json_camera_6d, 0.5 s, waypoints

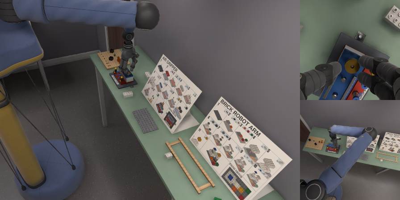R -146 -207 1619, -4 76 65, -64 48 -60, 27, tips 0 -26 176, 15 24 178, -15 24 178. Base. Camera 1004, 4 -76 -65
{"arm": {"position": [-0.146, -0.207, 1.619], "rotation": [0.764, 0.437, -0.474, -0.644, 0.477, -0.598], "gripper": 0.027, "thumb": [0.000, -0.026, 0.176], "index": [0.015, 0.024, 0.178], "middle": [-0.015, 0.024, 0.178]}, "base": [0.000, 0.000, 0.000]}

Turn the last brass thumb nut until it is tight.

{"arm": {"position": [-0.150, -0.207, 1.619], "rotation": [0.965, -0.144, 0.220, 0.261, 0.633, -0.729], "gripper": 0.027, "thumb": [0.000, -0.026, 0.176], "index": [0.015, 0.023, 0.177], "middle": [-0.015, 0.024, 0.178]}, "base": [0.000, 0.000, 0.000]}
